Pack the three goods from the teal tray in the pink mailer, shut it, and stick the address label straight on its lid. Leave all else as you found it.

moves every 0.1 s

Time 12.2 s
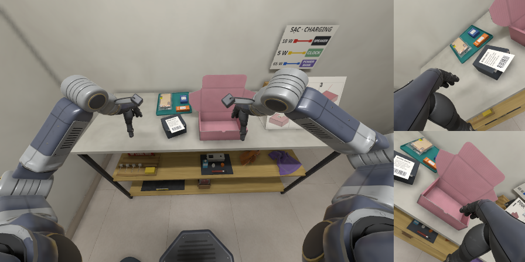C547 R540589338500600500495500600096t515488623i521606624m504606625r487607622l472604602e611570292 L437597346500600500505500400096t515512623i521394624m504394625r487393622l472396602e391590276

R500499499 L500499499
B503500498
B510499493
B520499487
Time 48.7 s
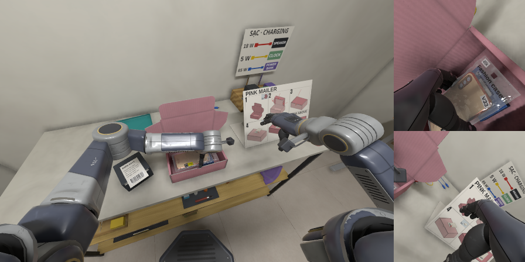C547 R573597334512596526469478593096t515488623i521606624m504606625r487607622l472604602e624591248 L501642336487598484532489406085t515505624i521402625m504408625r487402622l472408608e438580310

L499498499t500489501i501506501
L499495499t500495501i500503501m500501500
L499486499t500501500i500499500m500499500r500499500
L499475498t500502500i499498500m500498500r500498500l500498499
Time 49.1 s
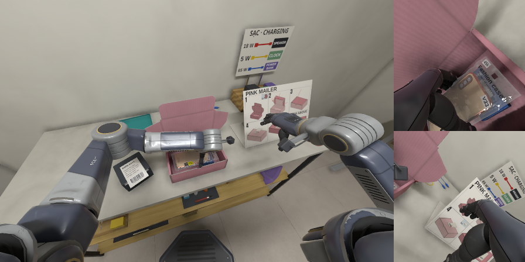C547 R573597334512596526469478593096t515488623i521606624m504606625r487607622l472604602e624591247 L501639337487598485532489406087t515507624i521401625m504408625r487402622l472408608e438579310

L499463498t500502500i500497500m500496500r500496500l500497499e499481503
L498454498500501500500t500503500i500499501m500496500r500495500l500496498e496476503
L491452494501504498500t500504499i500495499m500488500r500494500l500490495e484469501
L482455488503508495500i500496499m500489500r500495500e470465497
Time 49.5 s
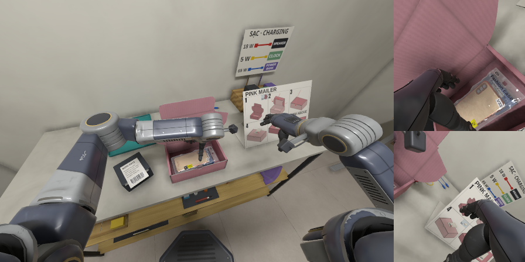C547 R573598334512596526469478593096t515488623i521606624m504606625r487607622l472604602e623591247 L499621335488598486529490405096t515510624i521397625m504402626r487396622l473404607e435569311

L474459483506511493500l499491495e454473489
L468462480508513492500
L466463481512511492500
L467463483517508493500
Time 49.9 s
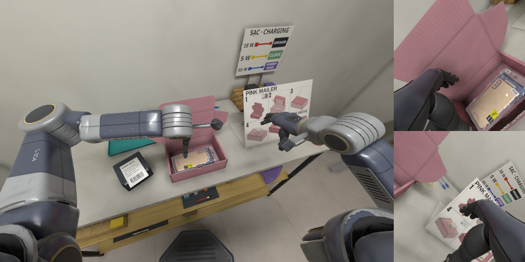C547 R573597334512596526469478593096t515488623i521606624m504606625r487607622l472604602e624590248 L487602328498600501512501401096t515512623i521394624m504394625r487393622l472398604e413559303

L469464486520505495500
L471466489522502496500e462488471
L476473491519501497500e470491474
L483482493513501498500
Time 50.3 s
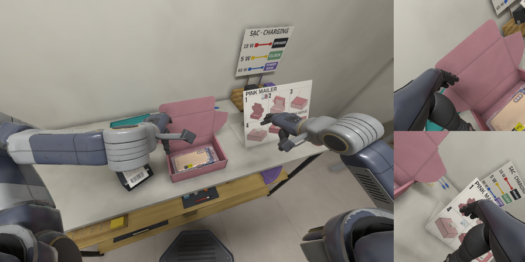C547 R574597334512596526469478593096t515488623i521606624m504606625r487607622l472604602e624591248 L475588325505595532507532405096t515512623i521394624m504394625r487393622l472399604e397556291

L492491497506500499500
hold
hold
L500500499
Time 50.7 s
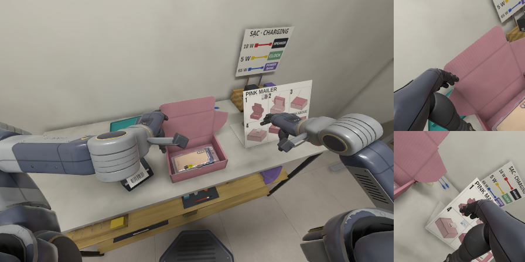C547 R573598334512596526469478593096t515488623i521606624m504606625r487607622l472604602e624591248 L473586324506593537508537407096t515512623i521394624m504394625r487393622l472399604e394556288

hold
hold
B497498504
B487491517
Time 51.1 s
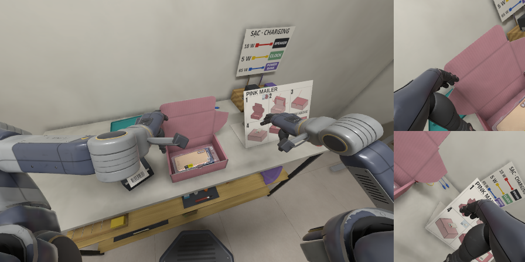C548 R574598334512596526469479593096t515488623i521606624m504606625r487607622l472604602e624591247 L473586324506593537508536407096t515512623i521394624m504394625r487393622l472399604e395556289

B475481534
B466472547
B460468554
B459467555
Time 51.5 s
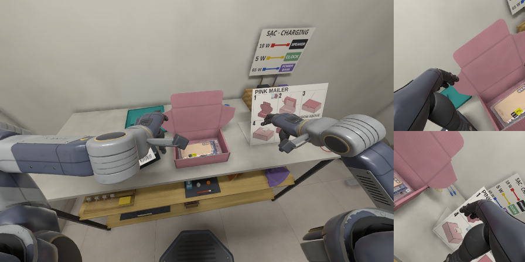C547 R574597334512596527470478593096t515488623i521606624m504606625r487607622l472604602e623591247 L473586324506593537507537407096t515512623i521394624m504394625r487393622l472399604e394555294

B464471550
L499502504500500500500 B473478538
B485488522
hold
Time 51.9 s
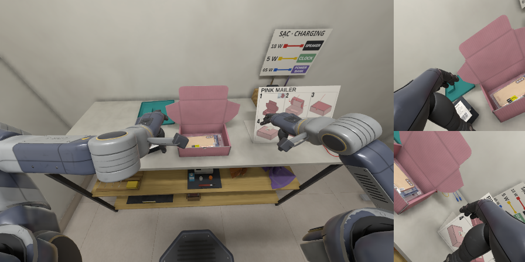C547 R573597335512596527470478593096t515488623i521606624m504606625r487607622l472604602e623591249 L473586325505592538507537408096t515512623i521394624m504394625r487393622l472399604e393556290

hold
hold
hold
hold
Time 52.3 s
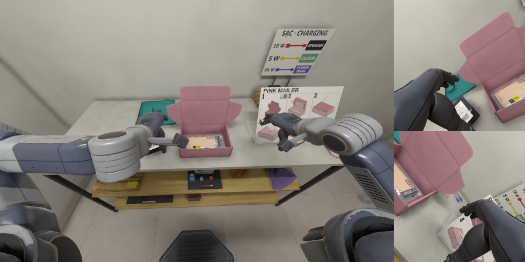C547 R574597334512596526469479593096t515488623i521606624m504606625r487607622l472604602e624591247 L473587324506593537508537407096t515512623i521394624m504394625r487393622l472399604e395556288

hold
hold
hold
hold
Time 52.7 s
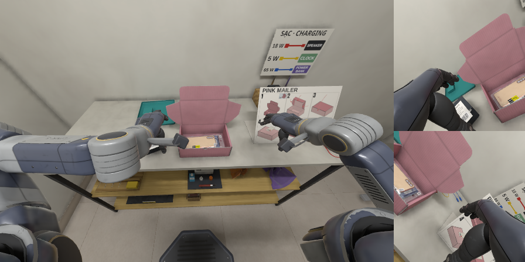C547 R573598334512596526469478593096t515488623i521606624m504606625r487607622l472604602e624591248 L473586324505593537507537407096t515512623i521394624m504394625r487393622l472399604e394556288

hold
R499493510497501504500t500507501i500493501m500492500r500493500l500495503 L498494511496499498500t500493501i500507501m500507500r500508500l500507504
R499486524493502508500t500512501i500488501m500488500r500488500l500491505 L496489526491498496500t500489501i500512501m500512500r500512500l500511505
R496483537490503512500t500512501i500487501m500488500r500488500 L494487541487497494500t500487501i500512501m500512500r500511500l500511505e495506497
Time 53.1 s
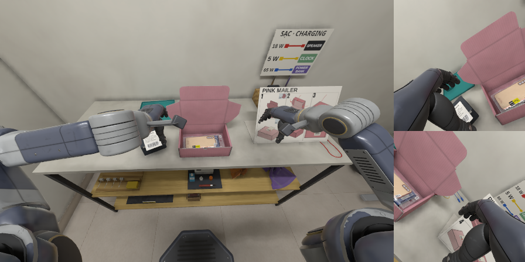C547 R573594342504598519473483595085t515497624i521596626m504597625r488598622l472598606e624588255 L472584332508595528511528404086t515504624i521404625m504402625r487402622l473408608e393557288

R493482546488504515500t500512500i500488500m500488500r500488500l501490504 L492487550485498492500t500487500i500512500m500512500r500511500l500512502e501505501
R489483549486504515500t500512500i500489500m500488500r500488500l501490503 L491489553484499491500t500488500i500512500m500512500r500511500l500512501
R486485548486504515500t500513500i500489500m500488500r500488500l500491502 L491494552484501490500t500488500i500511500m500512500r500511500l500510500
R483491547485504514500t500513500i500489500m500488500r500488500l500487501e478478551 L491501552485504488500t500487500i500511500m500512500r500511500l500509499e510512513
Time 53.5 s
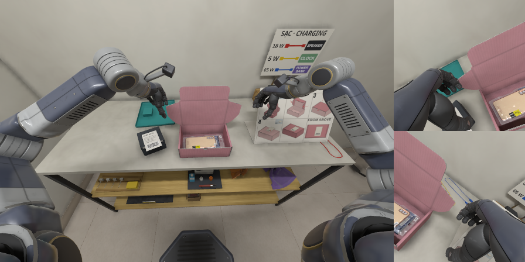C547 R566587362482598496481500598057t515511624i521582626m504583625r488583622l472586609e619577278 L469580355523597503513501401057t515489624i521418626m504417625r487415622l473421610e396560290

R480495547485504514500t500511500i500488500m500488500r500488500l500488500 L491507552486506487500t500489500i500512500m500512500r500512500l500510500e514512514
R478500545486504513500t500510500i500488500m500488500r500488500l500489500 L490513551487508488500t500490500i500512500m500512500r500512500l500504500
R478504542487503511500t500509500i500494500m500493500r500493500l500491500 L491517547489509488500t500491500i500505500m500507500r500511500l500504500
R482505532489502508500t500504500i500494500m500495500r500495500l500495500 L493516536492507490500t500497500i500506500m500505500r500506500
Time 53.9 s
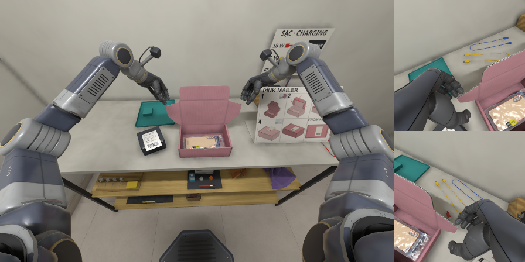C548 R555588381464590476483519597032t515523624i521570626m504571625r488571622l472572609e605570298 L465586376540590481499480402033t515477625i521429626m504429626r487429622l473429609e404566297

R487504520493502506500t500503500m500496500r500497500l500496500 L496513523495505493500t500497500m500504500r500504500
R494501508497502503500m500499500 L499506509498503496500i500503500m500501500
R499500500t501509498i500494499m500497499l500499500 L500501500t500489498i500505499m500503499
R501499498t500502500i500499500m500499500 Lt500497499i500502499
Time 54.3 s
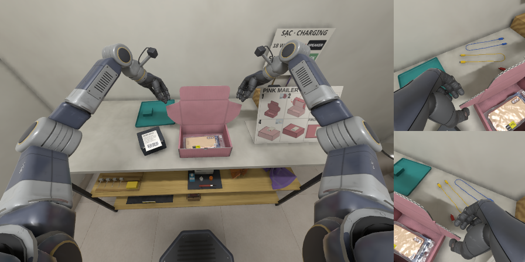C547 R553588384460587472484524596023t515528624i521565625m504567625r488568622l472570609e598568304 L465588380544587476494477403023t515471624i521434625m504432625r487432622l473430609e409568300

Ri500501500 Lt499500500i501500500m500501500
L500501499500500500500t500504501i500498501
hold
L500500499i500499500
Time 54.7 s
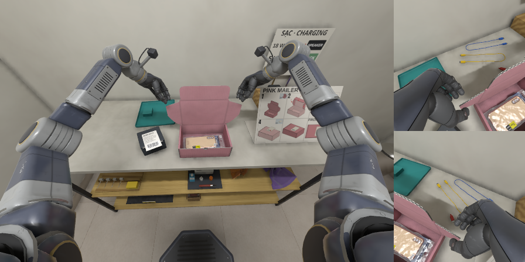C548 R553588385460587472484523596026t515527624i521567626m504567625r488568622l472570609e598568304 L465589380544587476494477403026t515474624i521433626m504433625r487432622l473430609e409568300

L501500498
hold
hold
hold
R496508499t500505500i500494500m500495500r500495500l500495500 L503507500t500495500i500505500m500505500r500506500l500505500
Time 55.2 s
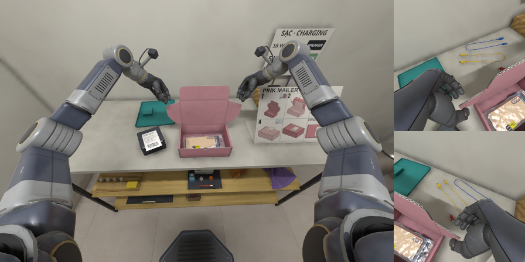C547 R553588385460587472484523596026t515526624i521567626m504567625r488568622l472570609e598568304 L465589380544587476494477403027t515474624i521433625m504433625r487432622l473430609e409568300

R492515499499499500500 L507515501499500500500
R491518500t500505500i500494500m500495500r500495500l500495500 L509518501499501500500t500495500i500505500m500505500r500506500l500505500
R491518500t500504500i500494500m500495500r500495500l500494500 L509517501499501500500t500495500i500505500m500505500r500506500l500505500
R491518499499500500500t500504500i500494500m500495500r500495500l500494500e497506502 L508516500t500496500i500505500m500505500r500506500l500505500e505505502
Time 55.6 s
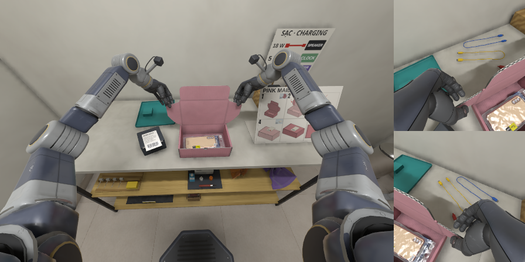C548 R549596385460587471483524596014t515532624i521560626m504561626r488562622l472564609e597572304 L469596381544586475493475403015t515468624i521438625m504438625r487439622l472436609e411572301

R493514499t500504500i500494500m500495500r500495500l500494500 L506513500t500496500i500505500m500505500r500506499l500505500
R496507499t500505500i500494500m500494500r500495500l500494500 L503507499t500495500i500506500m500505500r500506499l500505500
Rt500505500i500494500m500494500r500495500l500494500 Lt500495500i500505500m500505500r500506500l500505500
Rt500505500m500494500r500494500l501495500 L500500499t500495500i500506500m500505500l500505500
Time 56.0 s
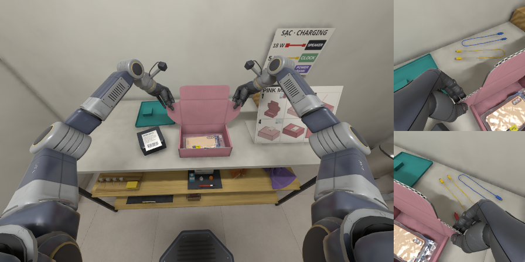C547 R547600385460587470483525595003t515537625i521554626m504554626r488556622l472556610e596573304 L470600381544586475493475403004t515464625i521445626m504445626r487447621l472442609e411573301

Rt500503499i500496499m500499499r500492500l501494500 Lt500498499i500502499m500501499r500504500l500506500
Rt501509496i499494497m500499498r500493500 Lt500492497i499503498m500501499r501502499
R500500498500501500500t501516494i499491496m500497498 L500499498500499500500t501486494i499505497m500502498r501503499
R500499496500506500500t502518493i499490496m500497498r501497498 L500499495500493500500t501482493i499507497m500503498
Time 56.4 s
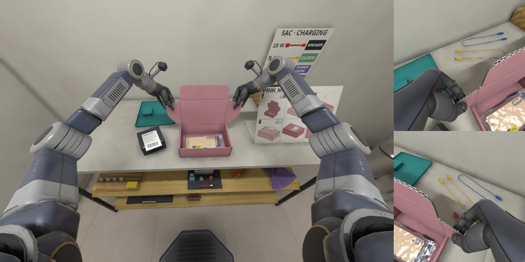C548 R547600385460587470484525595000t515537624i521552626m504552625r487550623l473550610e597574304 L470600381544586475493475403000t515462624i521447625m504447625r487449622l472448609e411573301

R500499493500513500500m500497499r501497498l500499500 L500499492500485500500t501484494i500508497
R500499490500520500500 L500499489500477500500m500503499l500501500
R500499488500524500500r500497499 L500499487500472500500r500504498e488499492
R499499488500526500500 L502499487500471499500e492496495
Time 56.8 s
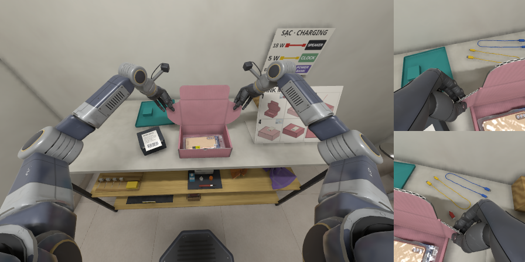C547 R548600382454587483511525596000t515538624i521551626m504552625r487551622l473549610e603576299 L471600378549587490524476406000t515461624i521448625m504447625r487448622l472449609e406574297

R498499489500527500500 L504499488499470499500r501505498e499495500
R497500490499527500500 L505500489499470499500e504493504
R496500490499527501500r501495498 L506500490499470499500
R494500490499527502500 L508500490498470498500
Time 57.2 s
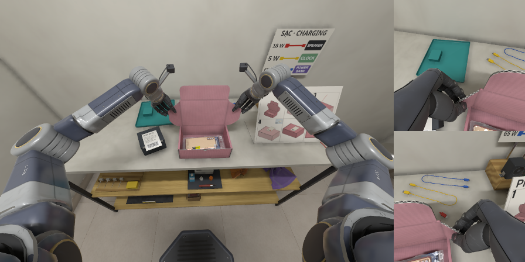C547 R547600379451587503548525584000t515538624i521551626m504552625r487551622l473549610e606576297 L473600374549586513563475426000t515462624i521448624m504447625r487448622l472449609e406571299

R493500491498527502500e494495507 L509500491498470497500
R492500491498527503500e491493510 L510501492498470495500
R491501492497527504500e489495511 L511501493498471494500
R489501493497526506500 L512501495498471492500t502484494i499506498r500503499
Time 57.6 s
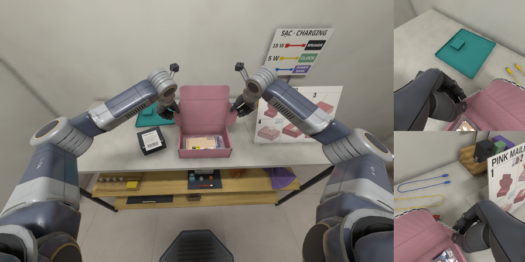C547 R544600376452586521577529557000t515537624i521551626m504552625r487550622l473549610e603574300 L476600372544584532587469461000t515462624i521448625m504447625r487449622l472449609e415570304

R489501494498526507500 L513501496498471491500e525501511
R488501495498526508500 L513501497499471490500
R487501496498526509500 L513501499501473490500
R486501497499525509500 L511501500501479492500m501505498r501505498
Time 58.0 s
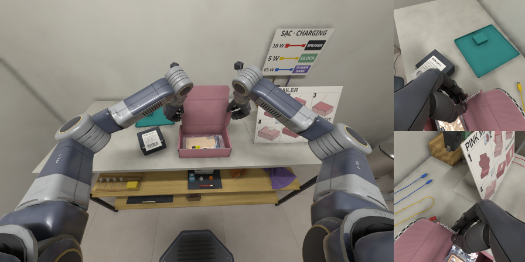C547 R540600374456582537590538523001t515536624i521552626m504553625r487551622l473549610e595575305 L481600372536579550591458500002t515463624i521447625m504445625r487447622l472449609e425571308

R486501498500523509500e482504511 L509501499500485493500
R488501499500518508500e486502508 L506501499500492495500
R491500499500513506500
Rm501494497
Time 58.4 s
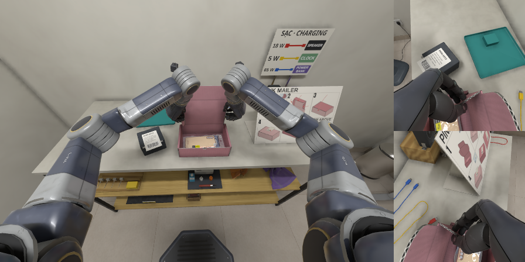C547 R537600374462578550589545497003t515536624i521553626m504554626r487552623l473549610e589575308 L483600372531577555588455513003t515463624i521446626m504444626r487447623l472449609e429572309

R496500499500501503500
hold
Lm500507497
R497499499500498503500t501514496i499492497m500495498r501495498 L502500499500502498500t502487496i500506498m500506497r501505498
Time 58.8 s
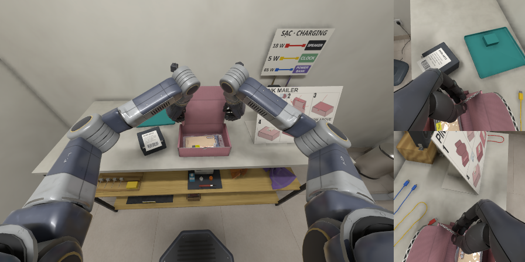C547 R536601374463578551589545496003t515536624i521553626m504554625r487552623l473549610e589575308 L483600372531577555588455513003t515463624i521446626m504444626r487447623l472449609e429572309

R499499499499494502500t500505499i500497499m500498499r500498499 L500500498499506499500t501496499i500502499m500502499r500502499
R502499499499489500500t500499500i500501500m500501500r500501500l500501500 L497499498499511500500t500501500i500499500m500499500r500499500l500499500
R504499499499486498500t500498500i500502500m500502500r500502500l500503500 L496499498498514501500t500502500i500498500m500497500r500497500l500497500
R504499499498485498500t500497500i500503500m500504500r500504500l500504500 L495500498498515502500t500503500i500497500m500496500r500496500l500496500e486496496
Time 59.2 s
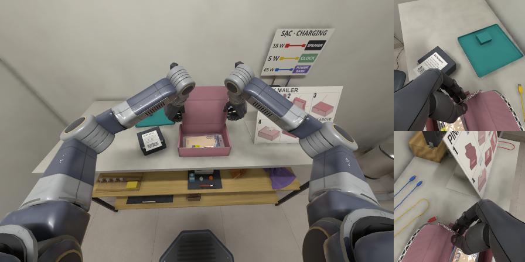C547 R538600374458580543590542510007t515534625i521555626m504556625r487554623l473551610e592575307 L481600371537579548591458499007t515465624i521444626m504443626r487445623l472448609e426572308

R505499500499485497500t500496500i500504500m500505500r500504500l500505500 L494500499499515503500t500504500i500496500m500495500r500496500l500495500
R506500500500484497500t500489500i500516499m500512500r500515499l500520500 L493499500500515503500t500512500i500486500m500488500r501487499l499483500
R507500501500484497500t501482500i500528498m500519500r501528498l500524500e511497493 L493499500500515503500t500519500i500481499m500483500r500474499l500477500
R506499501500484496500t500486500i499519499r500527498l500518500 L493500500500516504500t500525500i499476499m500480500r500471498l500476501
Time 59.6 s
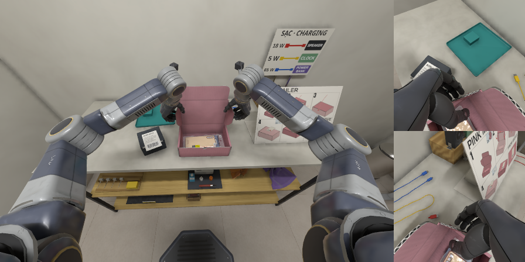C547 R541600374453582531587538531038t515520625i521576626m504571625r487574622l472572610e597575304 L479600371543581538590462478036t515479624i521428625m504428626r487426622l471428610e419571306

R506499501501484496500t500492500i500508500r502515497l501511499 L493499501500516504500t500528500i499473499m500478500r501472498l501473498
R506498501501485496500r501500499l500506499 L492498501500515503500t501525500i500472500m500474500r501478499l501477495
R507493500501486497500i500498500r501495500 L492495500501515503500t501518499m500476500r501480500l501483494
R509486498501486497500r500495501 L492490498501514503500t500512498m500483499l500488494
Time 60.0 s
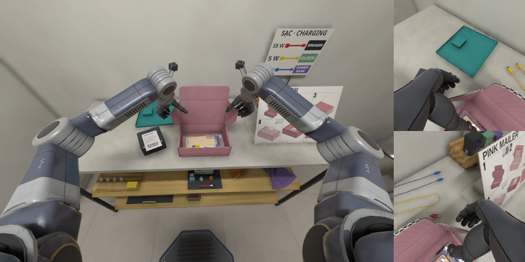C547 R544599375451585521579533551046t515516625i521578626m504577625r488580621l472580609e601574301 L475599371547584528584467457095t515508624i521397625m504398626r488396621l473403606e414571303

R510476496502485495500e510486494 L491475491502512504500i500496499r500495500e486486493
R512468496503484493500e510480494 L492464484505512505500r500499500e486480493
R511476504504480491500e506485496 L498468483509515509500e486483494
R509490514505477488500e501492500 L504478486513518512500e488488494
